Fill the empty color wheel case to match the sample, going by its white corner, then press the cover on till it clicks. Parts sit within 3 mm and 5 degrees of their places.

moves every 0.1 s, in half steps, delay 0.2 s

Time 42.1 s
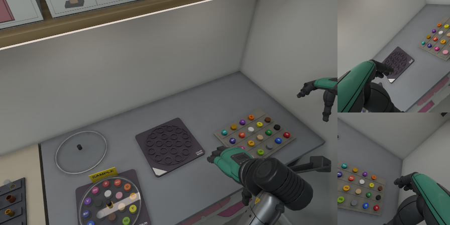C547 R618633380500600500473500596096t515488623i521606624m504606625r487607622l472604602e674648331 L537627313500600500527500404096t515512623i521394624m504394625r487393622l472396602e494621233

hold
B502501500
B506503499
B513506499
B520508498
B526511497
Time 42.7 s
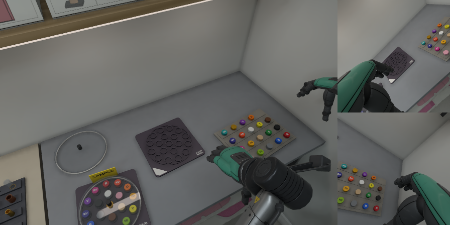C547 R617633382500600500473500596096t515488623i521606624m504606625r487607622l472604602e672648333 L536627315500600500526500404096t515512623i521394624m504394625r487393622l472396602e493621235

B531514496
B535516496
B539517496
L498500500 B541518496
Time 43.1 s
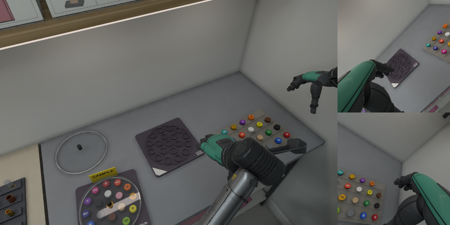C547 R610633392500600500474500597096t515488623i521606624m504606625r487607622l472604602e665648343 L528627326500600500526500403096t515512623i521394624m504394625r487393622l472396602e484621246

B542518496
B541518496
B540517496
B538517496
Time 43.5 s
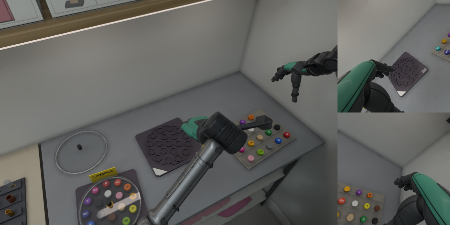C547 R600634407500600500475500597096t515488623i521606624m504606625r487607622l472604602e655648356 L517628342500600500524500403096t515512623i521394624m504394625r487393622l472396602e473621262

B535515496
R502498498 B530514497
B525511497
B519508498
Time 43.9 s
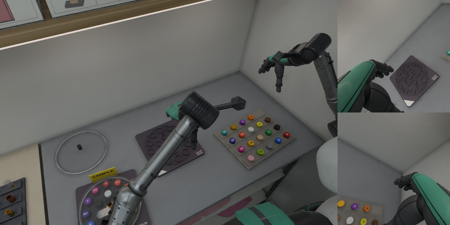C547 R592634419500600500476500597096t515488623i521606624m504606625r487607622l472604602e646648368 L508628355501600500523499403096t515512623i521394624m504394625r487393622l472396602e463621276

B513505499
hold
hold
hold
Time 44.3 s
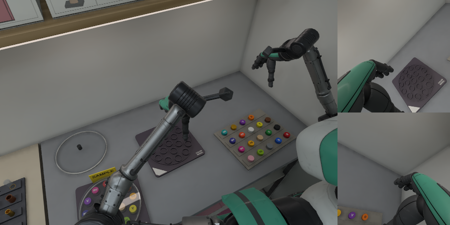C547 R588634424500600500477500597096t515488623i521606624m504606625r487607622l472604602e643648373 L505628360501600500523499403096t515512623i521394624m504394625r487393622l472396602e460621281

hold
hold
hold
hold
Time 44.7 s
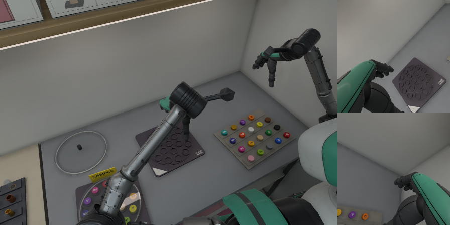C547 R589633423500600500477500597096t515488623i521606624m504606625r487607622l472604602e643648373 L505627360500600500523500403096t515512623i521394624m504394625r487393622l472396602e460621281

Li501500500r500507501l500501501
Li502500500m501500500r500533498l501518507
Li502500500m502500500r501561474l505549500
Lr502555453l507563474
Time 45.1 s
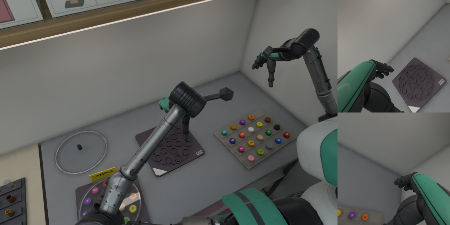C547 R589633424500600500477500597096t515488623i521606624m504606625r487607622l472604602e643648373 L505627360500600500523500403096t515512623i522395624m504394625r487405623l472400605e460621281

Lr500530450l505543454
Lr501508473l501516460
Lr501501489l500500480
Lr501500495l501500496
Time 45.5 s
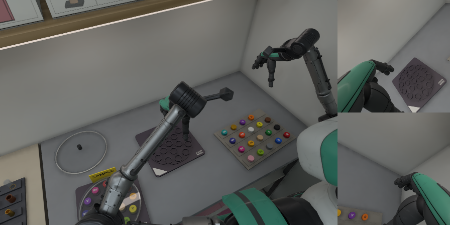C547 R589633424500600500477500597096t515488623i521606624m504606625r487607622l472604602e643648373 L505627360500600500523500403096t515512623i523394624m506394625r489460571l478462567e460621281

R500492500e505490503 L507500503500502500500t500495501i501508501m500505500l501500497
R500476500e512472508 L519500510500506500500t500490501i501514501m500511500
R502458500e515452513 L535502519500508500500t500489501i500514501m500512500
R502440500e516436515 L549506528500512500500t500487500i500511500m500512500
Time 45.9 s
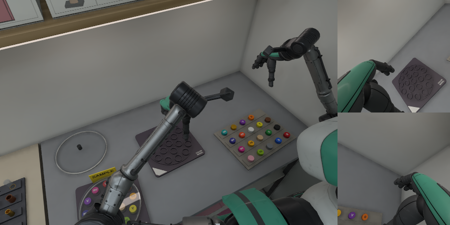C547 R589631424500600500477500597096t515488623i521606624m504606625r487607622l472604602e644646373 L506627361500600500521500402092t515507624i524403626m506399625r490460566l479461560e460621283

R500426500e511426514 L563512535500514500500t500488500i500511500m500512500
R500412502e509410512 L577518542500516500500t500487500i500511500m500512500
R500410500e504410507 L586528547500516500500t500487500i500511500m500512500
R502416500e500418502 L591538550500518500500t500488500i500510500m500512500
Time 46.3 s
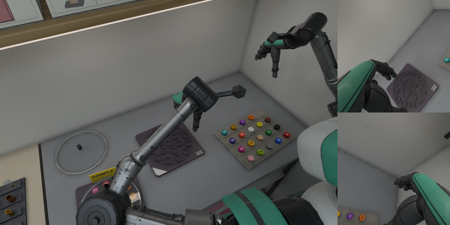C547 R589617424500600500477500597096t515488623i521606624m504606625r487607622l472604602e646631376 L518630367500600500512499401061t515492624i524418626m506415625r490460566l479461560e462622296

R502428500e496432499 L591546552502520500500t500491500i500505500m500505500
R502440500e495446497 L591554550502522500500t500498500i500504500m500505500
R500456500e495458497 L588562546502522500500t500498500m500503500
R498470500e497468497 L582566546502522500500t500495499i500505499m500504499l500500499
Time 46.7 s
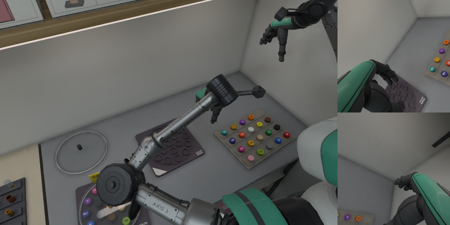C547 R589603424500600500477500597096t515488623i521606624m504606625r487607622l472604602e646617376 L537639377500600499499499400040t515480624i524426626m506425625r490460566l479461560e469626313

R500484500e500480498 L577576542500522500500t500499500i500500499m501501500l500499500
R500492498 L572580539500522500500t500499500i500499500l500499500
L565590535502522498500l500500501
L556594533502522498500
